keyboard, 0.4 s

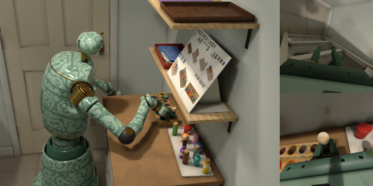R 249 1053 1670, 80 54 25, 28 2 -96, 21. L -82 1273 2098, 56 83 9, 81 -57 13, 35. Base. Camera 1896, 2 48 88, 100 -4 0

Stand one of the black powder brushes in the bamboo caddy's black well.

R> f3 z12
